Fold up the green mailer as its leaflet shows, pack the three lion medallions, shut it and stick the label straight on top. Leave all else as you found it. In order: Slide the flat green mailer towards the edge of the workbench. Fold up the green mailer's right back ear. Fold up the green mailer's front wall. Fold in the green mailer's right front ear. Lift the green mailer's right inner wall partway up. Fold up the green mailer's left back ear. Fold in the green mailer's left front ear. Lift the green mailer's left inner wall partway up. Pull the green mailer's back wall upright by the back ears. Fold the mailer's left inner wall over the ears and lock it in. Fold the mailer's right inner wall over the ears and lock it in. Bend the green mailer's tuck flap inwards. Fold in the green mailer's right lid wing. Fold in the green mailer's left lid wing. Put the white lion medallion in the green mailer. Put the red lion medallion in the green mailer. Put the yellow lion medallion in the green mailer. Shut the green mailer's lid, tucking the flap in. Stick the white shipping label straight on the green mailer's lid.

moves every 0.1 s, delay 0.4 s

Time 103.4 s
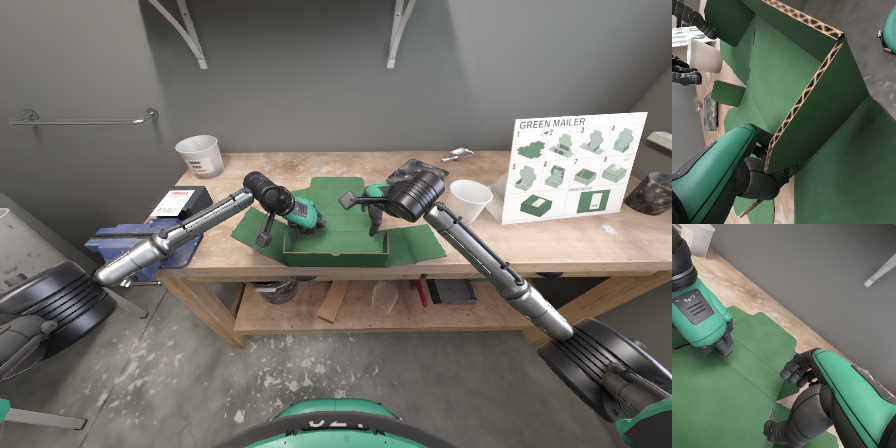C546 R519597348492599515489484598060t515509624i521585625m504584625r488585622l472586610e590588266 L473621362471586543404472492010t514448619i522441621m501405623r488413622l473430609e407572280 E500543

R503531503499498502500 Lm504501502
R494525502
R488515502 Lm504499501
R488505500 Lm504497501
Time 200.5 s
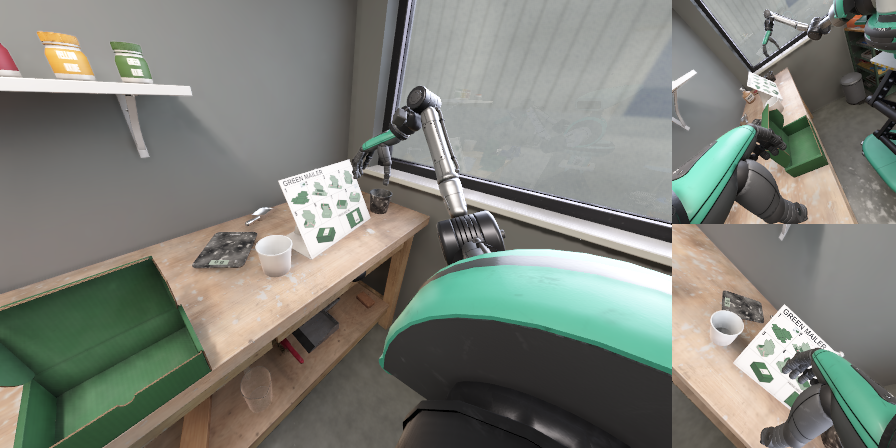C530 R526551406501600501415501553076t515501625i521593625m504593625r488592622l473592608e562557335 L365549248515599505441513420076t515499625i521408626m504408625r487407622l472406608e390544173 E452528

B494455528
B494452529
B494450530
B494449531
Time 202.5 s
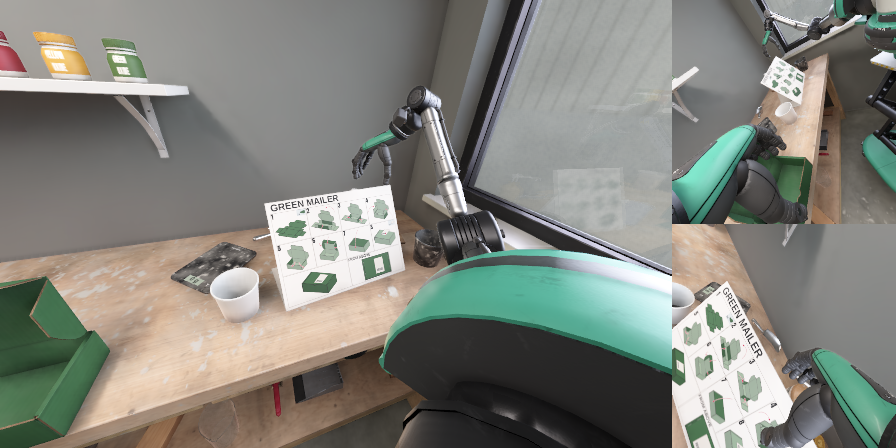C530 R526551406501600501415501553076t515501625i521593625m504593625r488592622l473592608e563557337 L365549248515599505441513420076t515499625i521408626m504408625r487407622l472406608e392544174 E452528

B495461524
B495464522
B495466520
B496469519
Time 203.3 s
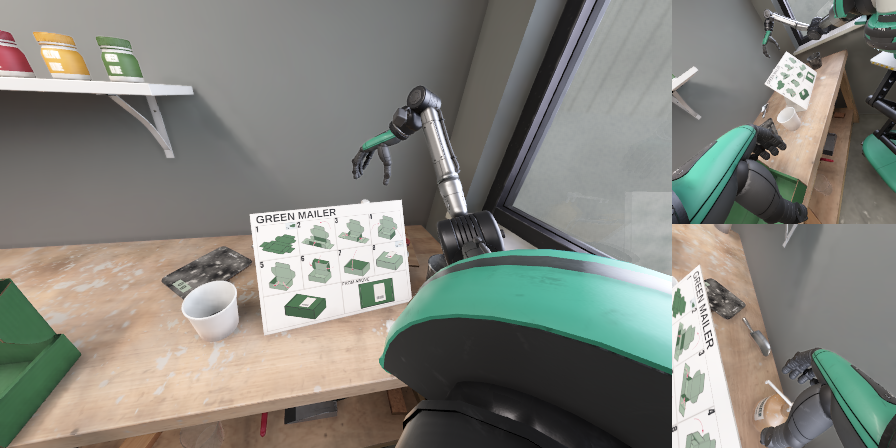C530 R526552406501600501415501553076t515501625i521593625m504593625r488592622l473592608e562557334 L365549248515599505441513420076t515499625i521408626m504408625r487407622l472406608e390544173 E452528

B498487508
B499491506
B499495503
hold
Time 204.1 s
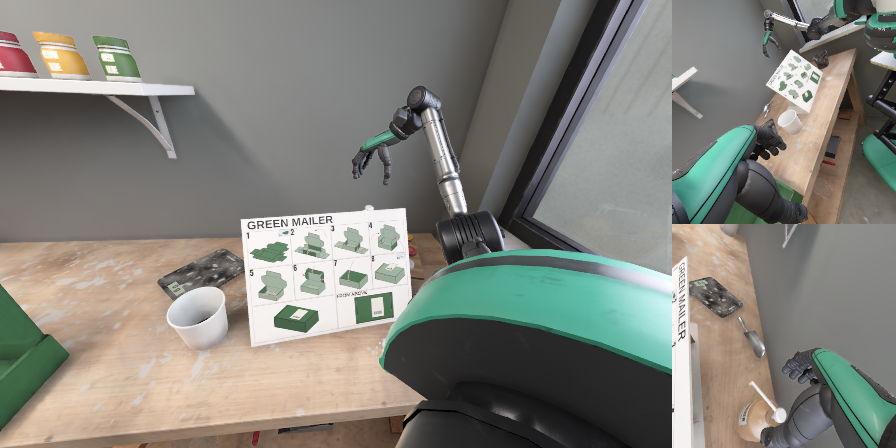C530 R526552406501600501415501553076t515501625i521593625m504593625r488592622l473592608e562557334 L365549248515599505441513420076t515499625i521408626m504408625r487407622l472406608e390544173 E452528

R523500498502504502500e517505491
R543499494504509505500e526513485
R552497491505510506500
R553499491504510505500
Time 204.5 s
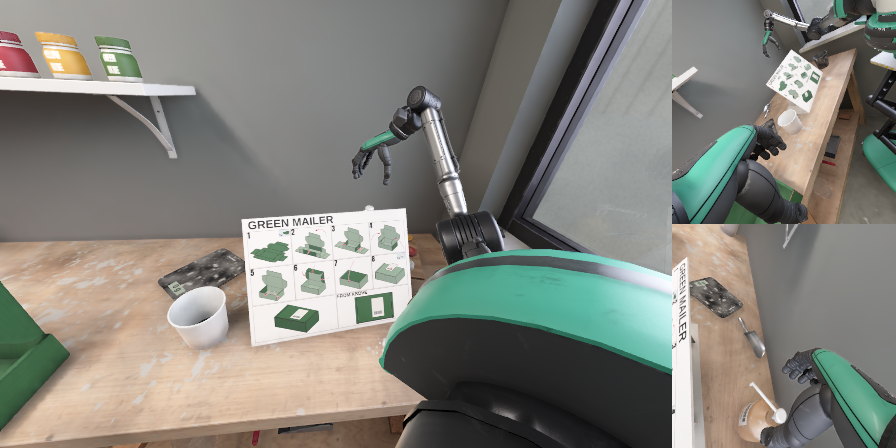C530 R526551406501600501415501553076t515501625i521593625m504593625r488592622l473592608e562557335 L365549248515599505441513420076t515499625i521408626m504408625r487407622l472406608e390544173 E452528

R552500492504510505500
R550500493504510505500
R550500493504510505500
R548500493504509504500
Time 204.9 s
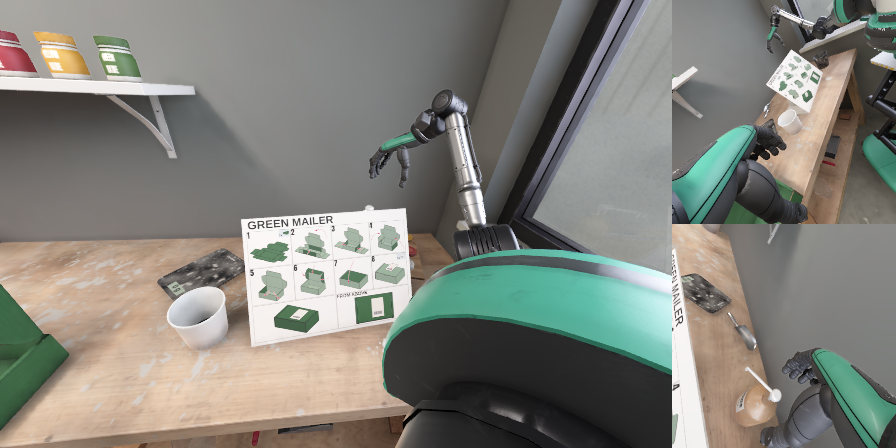C530 R540551405495600506421493561076t515501625i521593625m504593625r488592622l473592608e569562330 L365549248515599505441513420076t515499625i521408626m504408625r487407622l472406608e390544173 E452528

R530500495502506502500
R510500498
hold
hold
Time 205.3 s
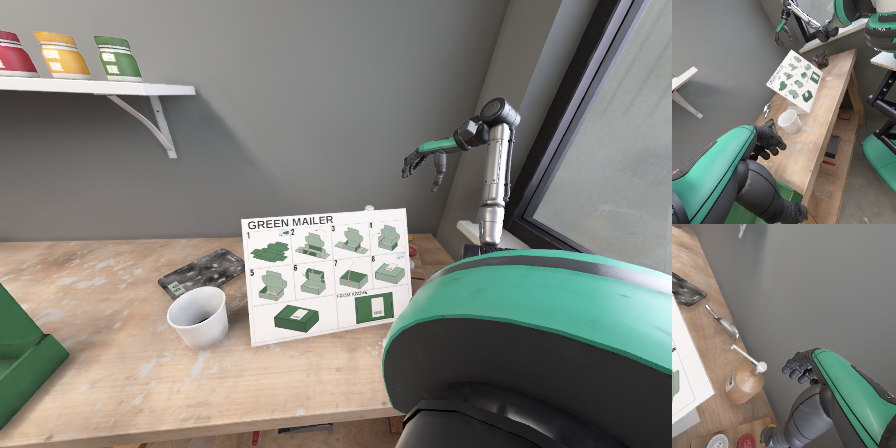C530 R562551402488598514433482572076t515501625i521593625m504593625r488592622l473592608e571569326 L365549248515599505441513420076t515499625i521408626m504408625r487407622l472406608e390544173 E452528

hold
hold
hold
R500499500
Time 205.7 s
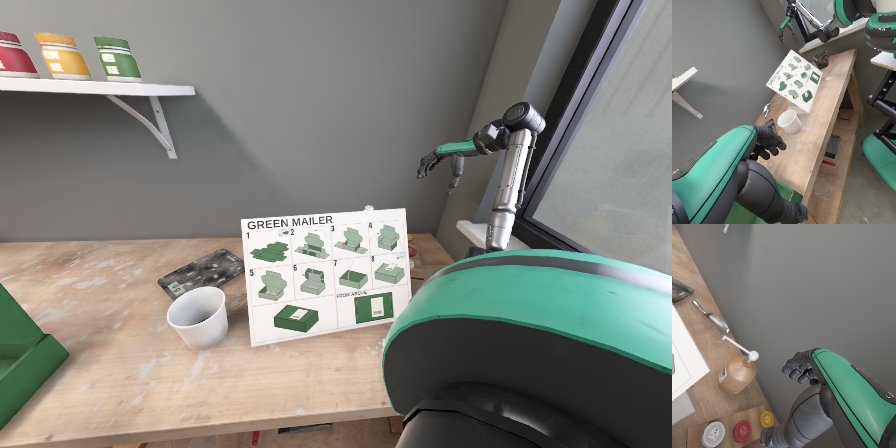C530 R570551401487598517437479575076t515501625i521593625m504593625r488592622l473592608e572570325 L365549248515599505441513420076t515499625i521408626m504408625r487407622l472406608e390544173 E452528

hold
hold
hold
R500500500
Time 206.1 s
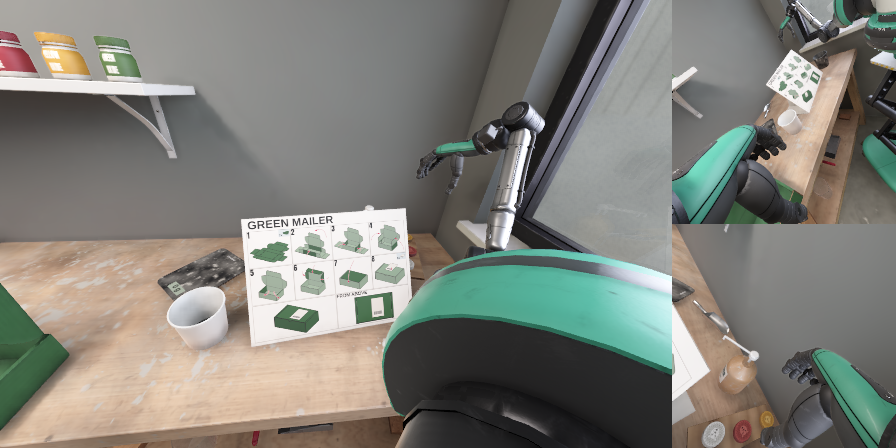C530 R570551401487598517437479575076t515501625i521593625m504593625r488592622l473592608e572570325 L365549248515599505441513420076t515499625i521408626m504408625r487407622l472406608e390544173 E452528

R500511502499497499500
R499530504497491496500e505504495
R498544506495488495500e508506492
R498548505495489495500e504509493
R497548504496492496500e499514493
R496548502497496497500
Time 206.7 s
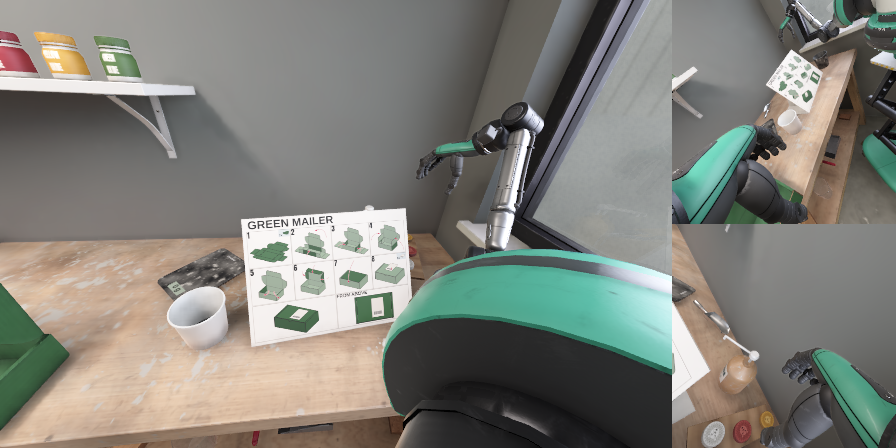C530 R570553401488598516436480574076t515501625i521593625m504593625r488592622l473592608e572570325 L365549248515599505441513420076t515499625i521408626m504408625r487407622l472406608e390544173 E452528

R495548501498499498500
R495548500498500498500
R495548501498500497500
R495549501498500497500
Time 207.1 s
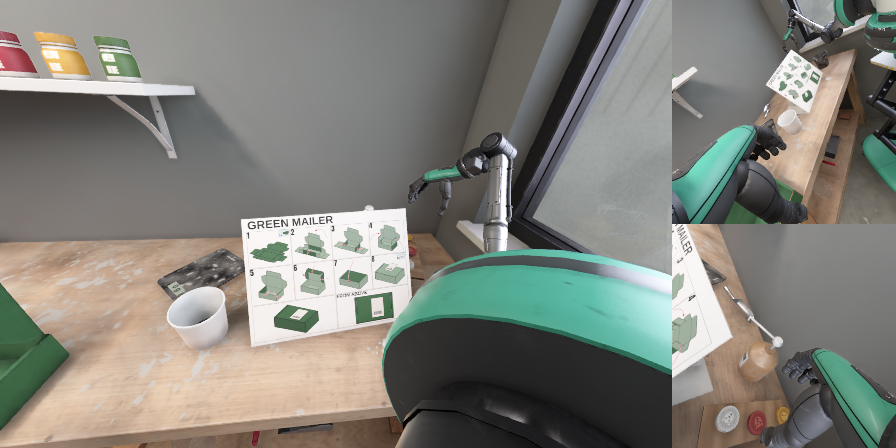C530 R569573403493600507424490564076t515501625i521593625m504593625r488592622l473592608e573574321 L365549248515599505441513420076t515499625i521408626m504408625r487407622l472406608e390544173 E452528

R495548501498500498500
R495548501498501498500
R496537500499500498500
R498517500
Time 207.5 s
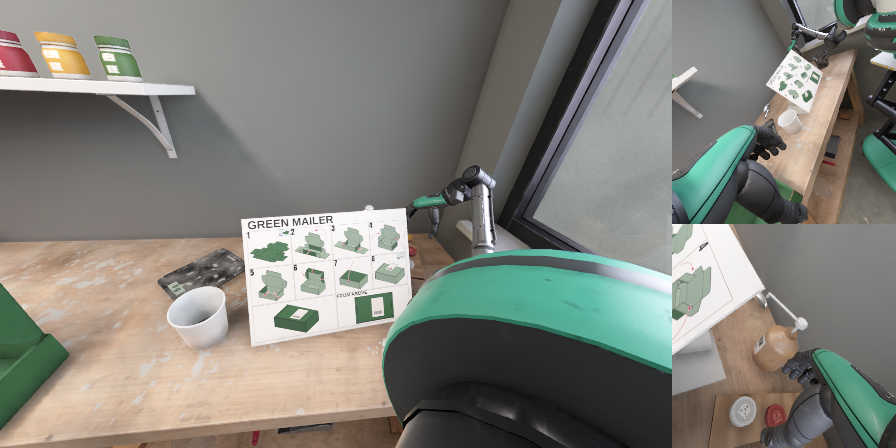C530 R567594404497600504423495563076t515501625i521593625m504593625r488592622l473592608e571583317 L365549248515599505441513420076t515499625i521408626m504408625r487407622l472406608e390544173 E452528

R500503500
R500499500
hold
R500506500t500504500i500494500m500495500r500496500l500494501
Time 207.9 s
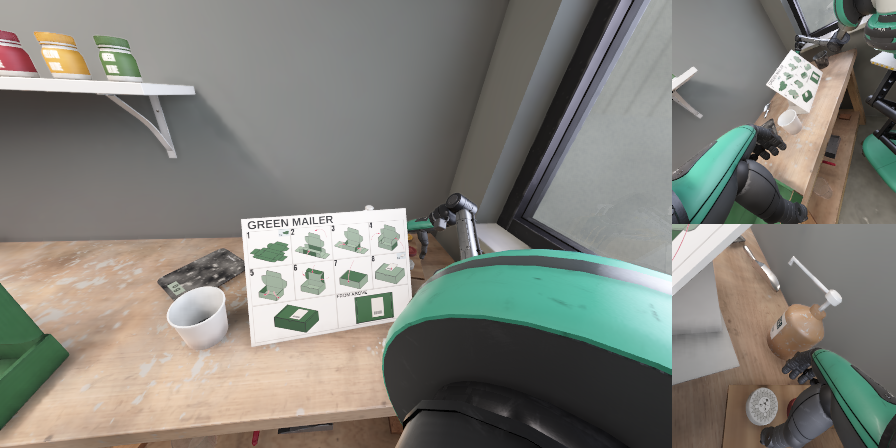C530 R565612404499600501423499564076t515501625i521593625m504593625r488592622l473592608e568589313 L365549248515599505441513420076t515499625i521408626m504408625r487407622l472406608e390544173 E452528

R500519499
R501527499t500504500i500494500m500495500r500496500l500495500
R501525499t500504500i500494500m500495500r500495500l499500499
R500516500t499504500i500494500m500495500l499503498
R500507500t499504500i500494500m500495500r500495500l499504498
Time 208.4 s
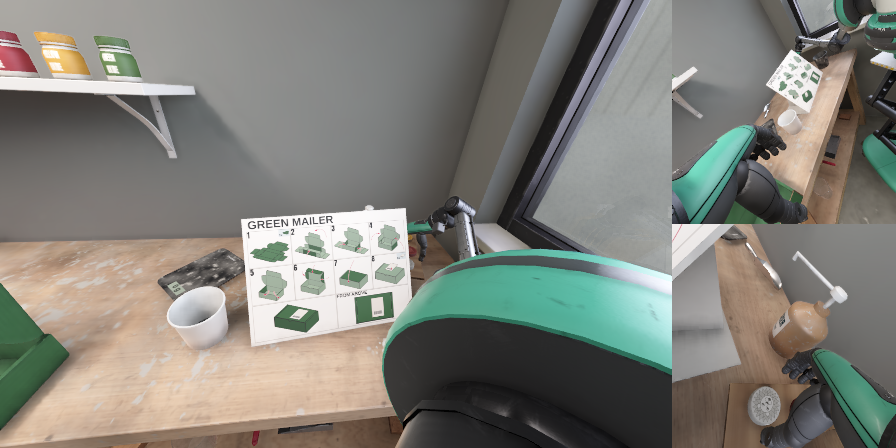C530 R565616404500600501423499563074t515502625i521591625m504592625r488592622l473590609e568589313 L365549248515599505441513420076t515499625i521408626m504408625r487407622l472406608e390544173 E452528

R500501500t500504500i500495500m500495500r500495500l499504498
Rt500504500i500495500m499495500r500495500l499503498
Rt500505500i500495500m500495500r500495500l499508498
Rt500505500i500495500m500495500r500495500
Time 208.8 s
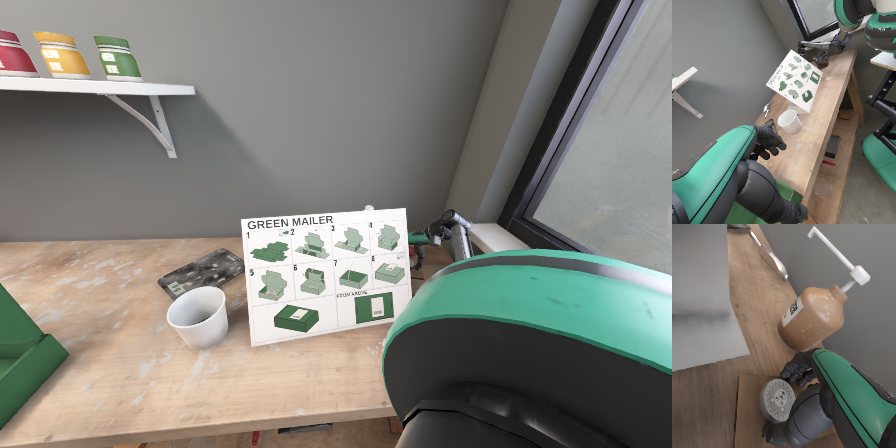C530 R565626404500600501423499563061t515507625i521583625m504585625r488585622l473582611e567591311 L365549248515599505441513420076t515499625i521408626m504408625r487407622l472406608e390544173 E452528

Rt500501500i500501500m500495500r500495500
Ri500501500m500495500r500495500
Rt500504500i500498500m500499500r500495500
Rt501512499i500494499m500499499
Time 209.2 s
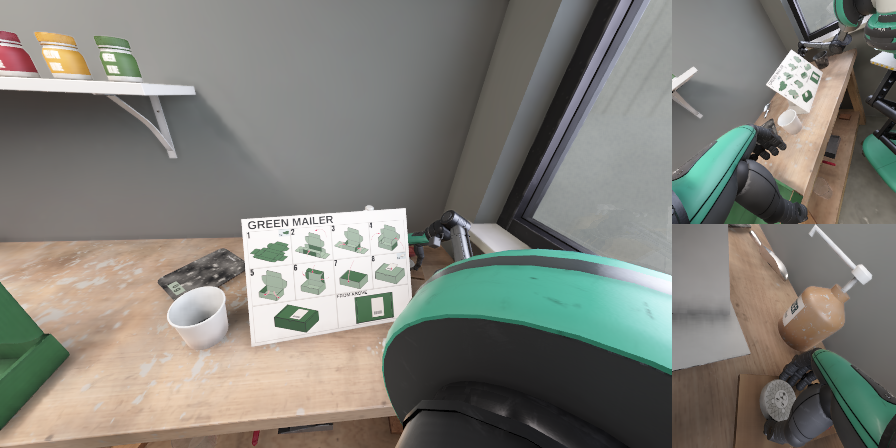C530 R565626404500600501423499563053t515510624i521577625m504579625r488579622l473584611e567591311 L365549248515599505441513420076t515499625i521408626m504408625r487407622l472406608e390544173 E452528

Rt501521498i500490499m500497499l500499500
Rt501522497i500490499m500495499
Rt501521497i500489499m500493499r500499500
Ri499487498m500492499r500498500l500498501
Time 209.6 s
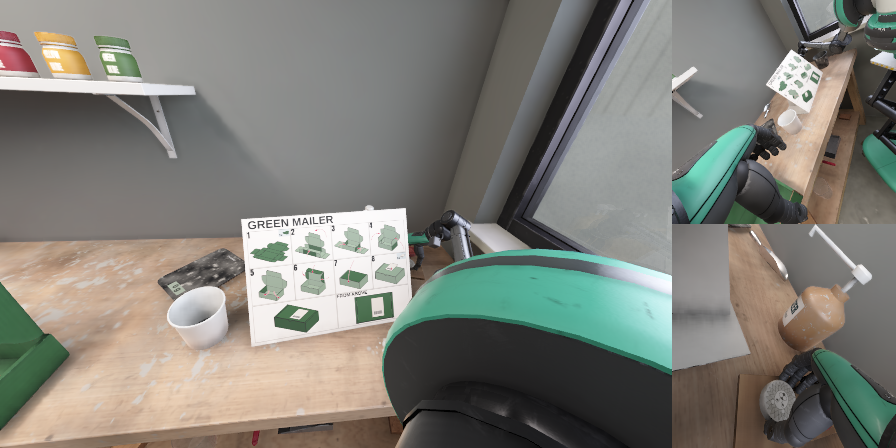C530 R565626404500600501423499563051t515510625i521577625m504576625r488573622l472590609e567591311 L365549248515599505441513420076t515499625i521408626m504408625r487407622l472406608e390544173 E452528

hold
R501492500
R504475500t501521497l500501500
R506460501
R506453500501500501500
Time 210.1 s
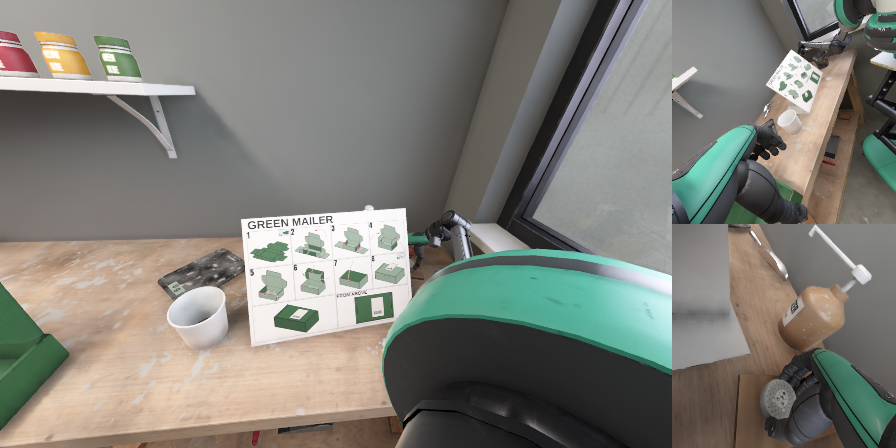C530 R565626404500600501423499563048t515513625i521576626m504576625r488570622l472589609e567591311 L365549248515599505441513420076t515499625i521408626m504408625r487407622l472406608e390544173 E452528

R505451499
R504449499501500502500
R504448499502500503500
R504448499502500503500
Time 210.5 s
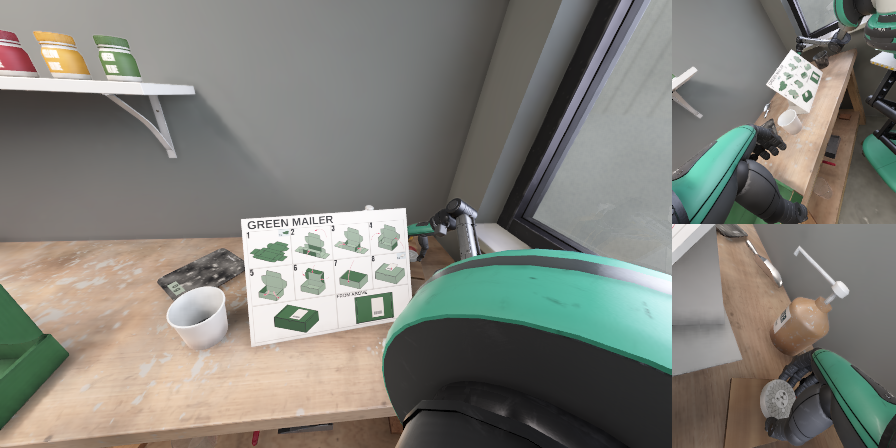C530 R566616404500600501422499563048t515513625i521576626m504576626r488569622l473588610e569589312 L365549248515599505441513420076t515499625i521408626m504408625r487407622l472406608e390543173 E452528

R504449498502501503500
R504449498503502503500
R502448497503504504500
R501448497504507504500
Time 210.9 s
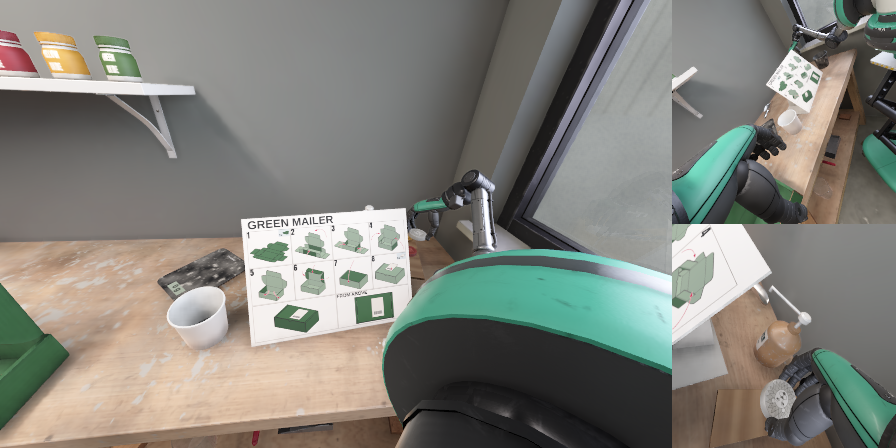C530 R568595403497600504423495563048t515513625i521576626m504576626r488569622l473588610e572583317 L365549248515599505441513420076t515499625i521408626m504408625r487407622l472406608e390544173 E452528

R501449497505510505500
R501449497505511505500
R501461497504509504500
R500482499
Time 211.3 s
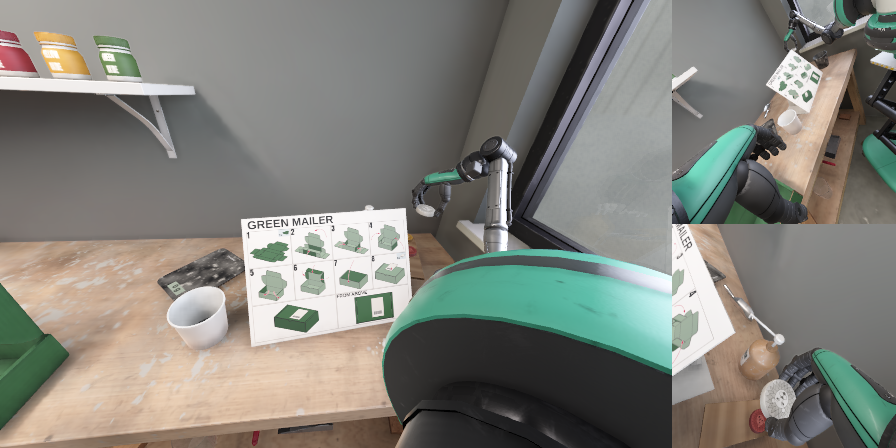C530 R570569402492599509426488566047t515513625i521576626m504576626r488569622l473588610e574575321 L365549248515599505441513420076t515499625i521408626m504408625r487407622l472406608e390544173 E452528

R500496500
hold
hold
hold
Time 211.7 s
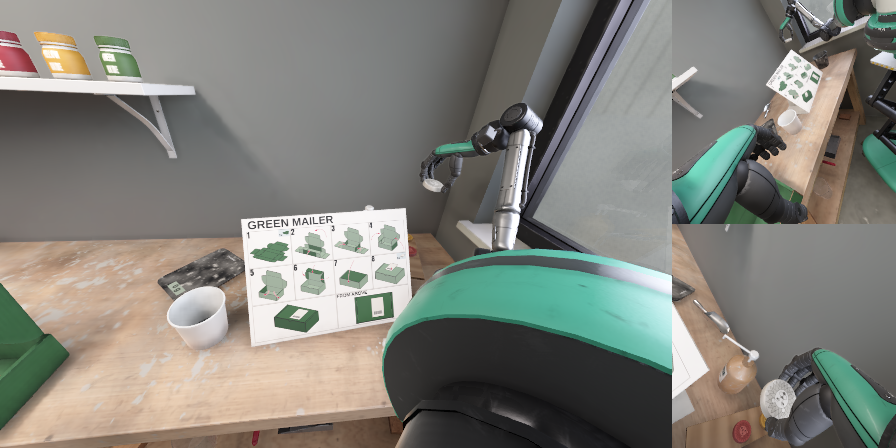C530 R570552401488598516437479575047t515513625i521576626m504576626r488569622l473588610e575569324 L365549248515599505441513420076t515499625i521408626m504408625r487407622l472406608e390544173 E452528

hold
B502505499
R500500500 B504512498
B507521496
B510530494
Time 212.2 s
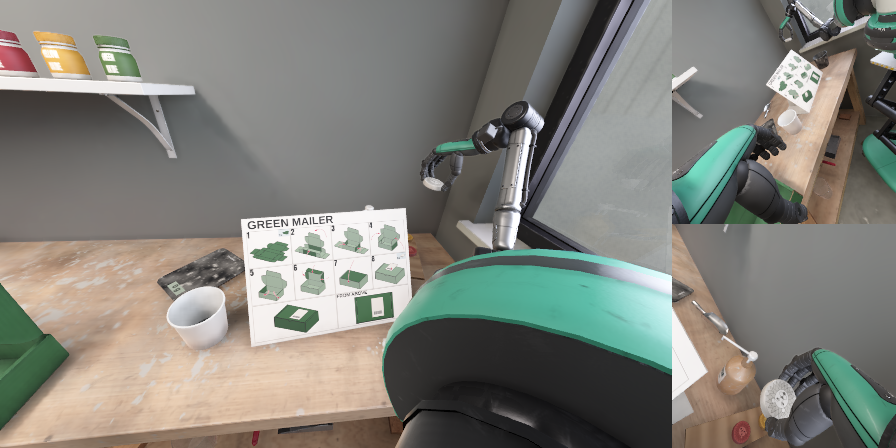C530 R570551401487598517437479575047t515513625i521576626m504576626r488569622l473588610e575569324 L365549248515599505441513420076t515499625i521408626m504408625r487407622l472406608e390544173 E452528

Rt500521497m501492498 B514538492
B516545491
B518550490
B520555489
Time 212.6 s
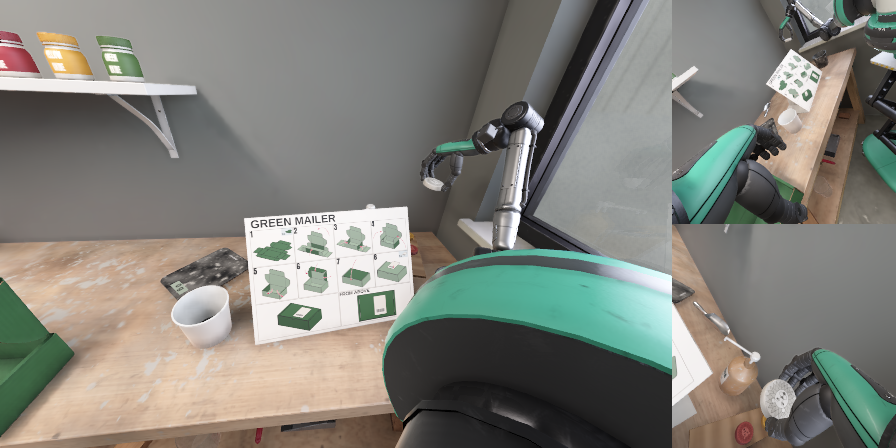C530 R570552401487598516437479575047t515513625i521576626m504576626r488569622l473588610e572569322 L365549248515599505441513420076t515499625i521408626m504408625r487407622l472406608e387543172 E452528

B522559488
B522563487
B523564487
B524565487
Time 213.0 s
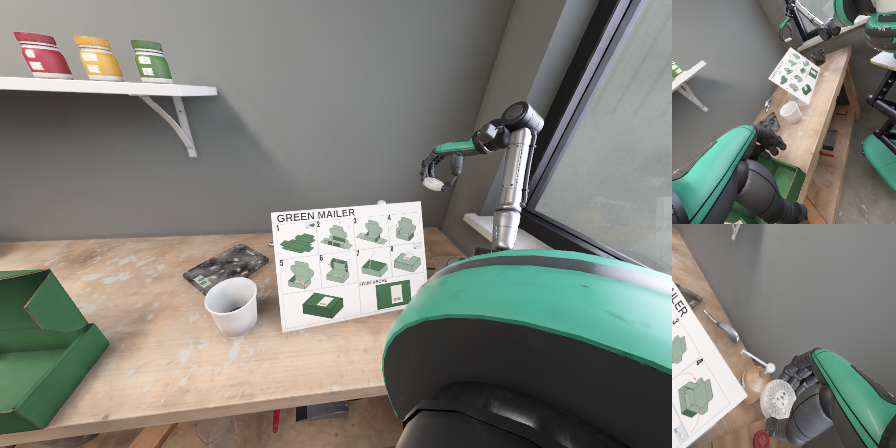C530 R570551401487598517437479575048t514513625i521576626m504576626r488569622l473588610e574569324 L365549248515599505441513420076t515499625i521408626m504408625r487407622l472406608e390544173 E452528

B523564487
B522563487
B521560488
B520555489
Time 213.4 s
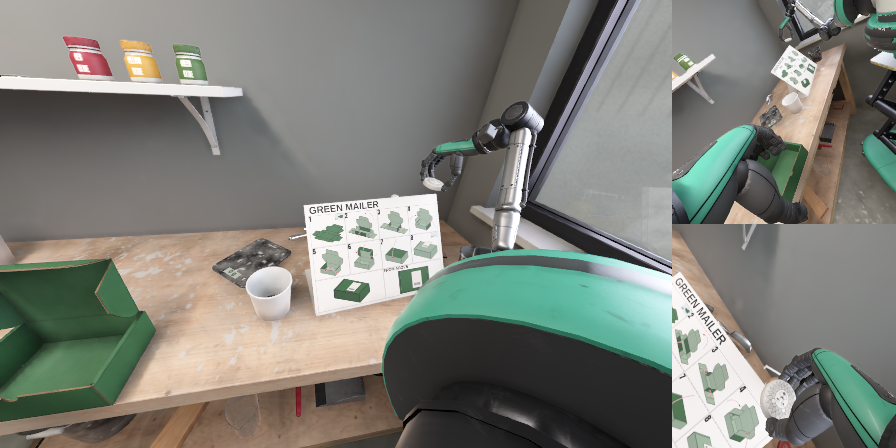C530 R570551401487598517437479575048t514513625i521576626m504576626r488569622l473588610e574569324 L365549248515599505441513420076t515499625i521408626m504408625r487407622l472406608e390544173 E452528

B518550490
B516544491
B513537493
B510529495
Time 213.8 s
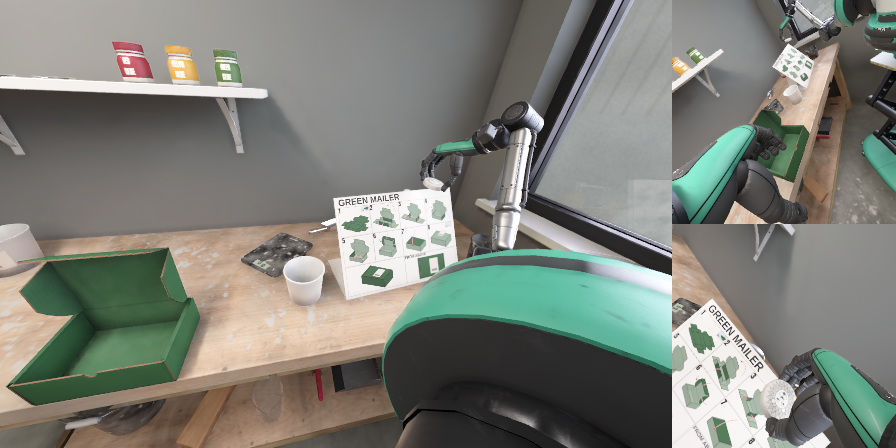C530 R570551401487598517437479575048t514513625i521576626m504576626r488569622l473588610e572569322 L365549248515599505441513420076t515499625i521408626m504408625r487407622l472406608e387544172 E452528

B508521496
B505512497
hold
Rt502521497
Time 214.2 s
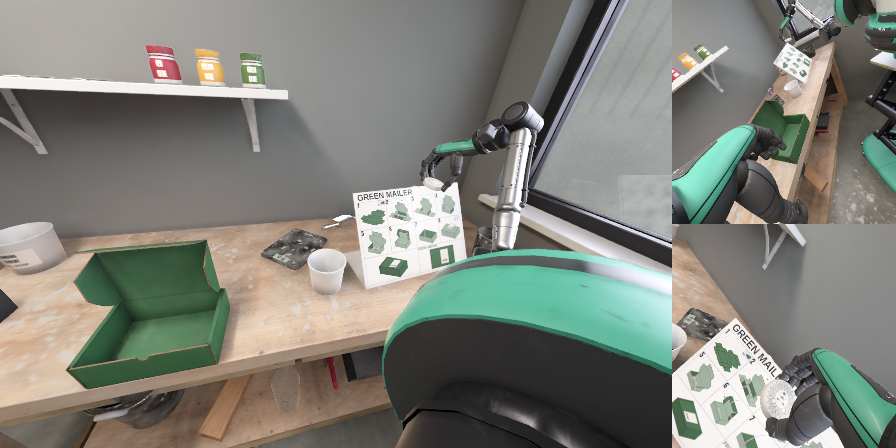C530 R570550402488598517437479575048t514513625i521576626m504576626r488569622l473588610e575569324 L366550248515599505441514420076t515499625i521408626m504408625r487407622l472406608e391544173 E452528

hold
hold
hold
hold
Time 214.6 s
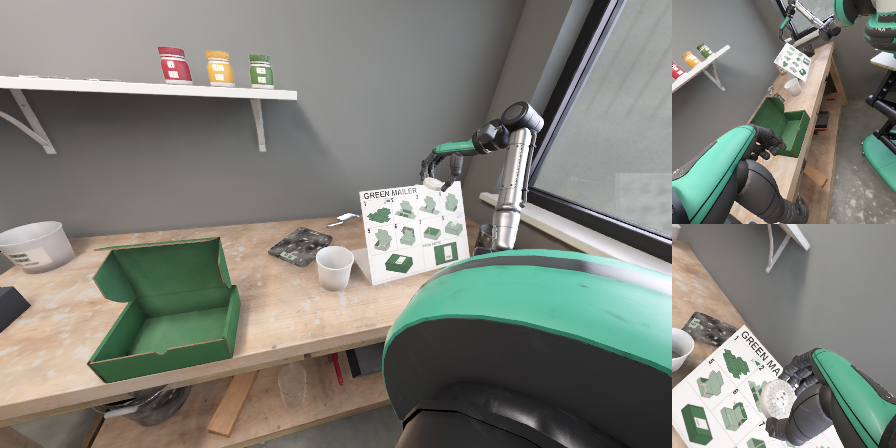C530 R570550402488598517437479575048t514513625i521576626m504576626r488569622l473588610e575569324 L366550248515599506441514420076t515499625i521408626m504408625r487407622l472406608e391544173 E452528

hold
hold
hold
hold
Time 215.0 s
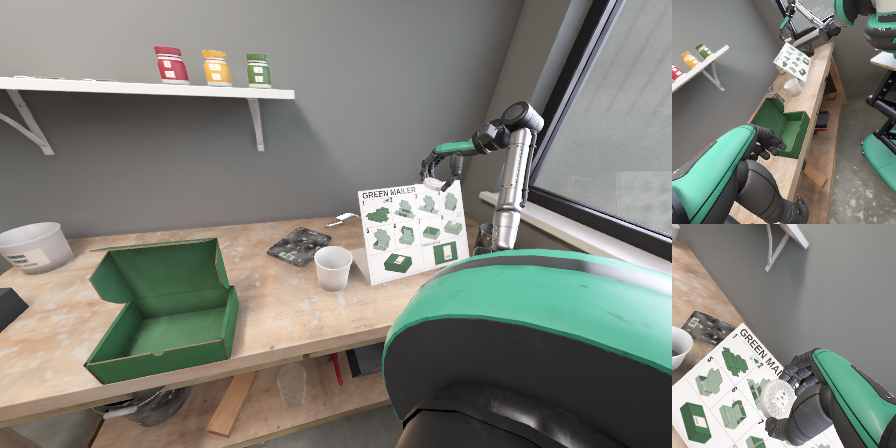C530 R570551401487598517437479575048t515513625i521576626m504576626r488569622l473588610e574569324 L365549248515599505441513420076t515499625i521408626m504408625r487407622l472406608e390544173 E452528

R478500492499497498500
R456501485497494497500e501509495
R448501483497494497500e507506492
R448502483496494497500e508502493
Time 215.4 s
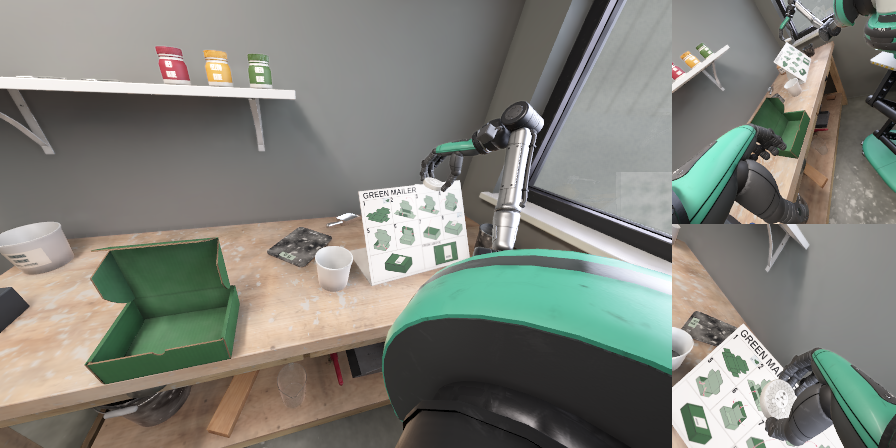C530 R570551401487598517437479575048t515513625i521576626m504576626r488569622l473588610e574569324 L365549248515599505441513420076t515499625i521408626m504408625r487407622l472406608e390544173 E452528

R449502482496493497500
R449502482496493497500
R448502483497493497500
R447502483497493497500
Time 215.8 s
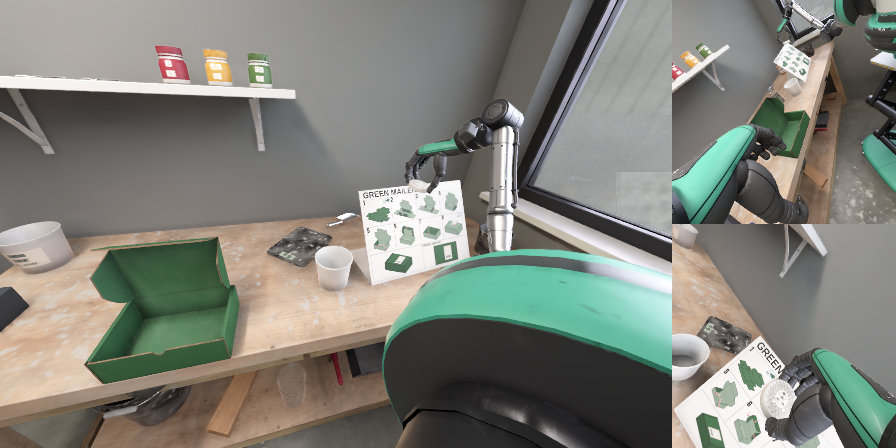C530 R555551396490599513432484571048t515513625i521576626m504576626r488569622l473588610e575571322 L365549248515599505441513420076t515499625i521408626m504408625r487407622l472406608e390543173 E452528

R447501482496493497500
R449502482497493497500
R453507479498494498500
R457513475498494499500e499497502
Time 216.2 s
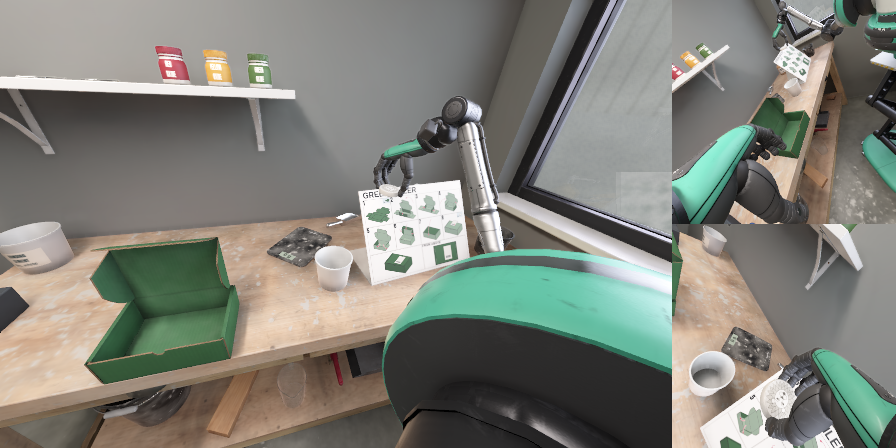C530 R533553388495600507424492565048t515513625i521576626m504576626r488569622l473588610e575571322 L365549248515599505441513420076t515499625i521408626m504408625r487407622l472406608e390543173 E452528

R462519471499495500500e499507497
R467525467499496501500
R469527465499496501500
R469527466500495500500
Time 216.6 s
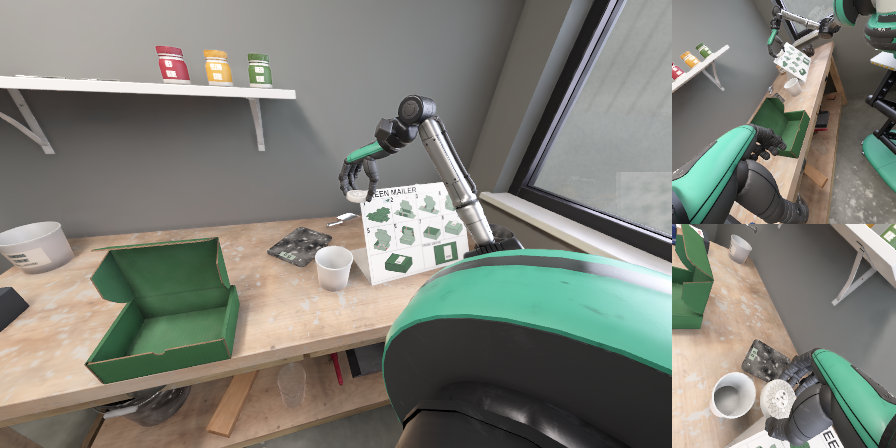C530 R512555380500600502418499557048t515513625i521576626m504576626r488569622l473588610e575566325 L365549248515599505441513420076t515499625i521408626m504408625r487407622l472406608e390543173 E452528

R468527466500495500500
R468527466500496501500
R469527466500496501500
R469527466500495501500
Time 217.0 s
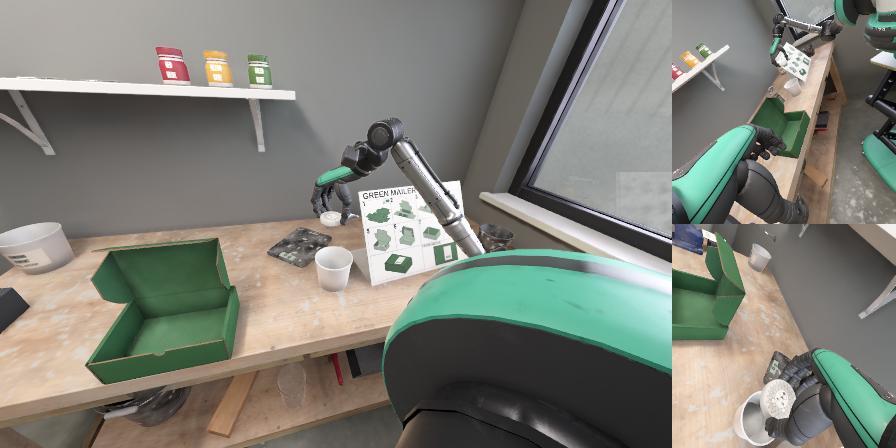C530 R496566366500600501414500551048t515513625i521576626m504576626r488569622l473588610e573571323 L365549248515599505441513420076t515499625i521408626m504408625r487407622l472406608e390544173 E452528

R469527466500495500500
R469527466500496500500
R468526467500496501500
R466525468499495501500
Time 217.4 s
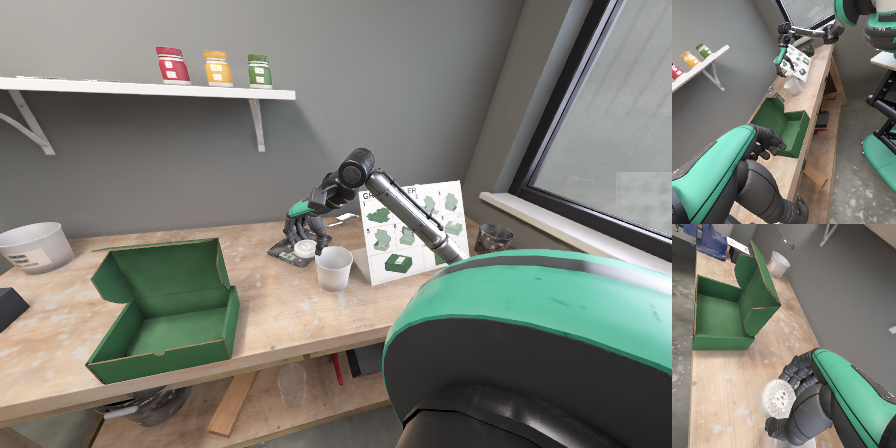C530 R484576353500600501411499546048t515513625i521576626m504576626r488569622l473588610e572576321 L365549248515599505441513420076t515499625i521408626m504408625r487407622l472406608e390544173 E452528

R462523471500493500500
R458521475500492500500
R455519478500492501500
R454516480501492501500
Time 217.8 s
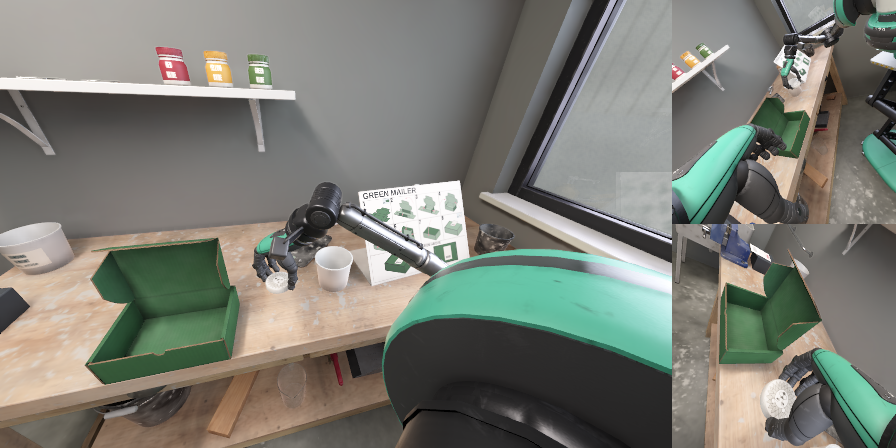C530 R469590336500600501408499539048t515513625i521576626m504576626r488569622l473588610e568579322 L365549248515599505441513420076t515499625i521408626m504408625r487407622l472406608e390544173 E452528

R452511484502492501500
R449506489503493501500
R448503496502494501500
R448503503501494501500
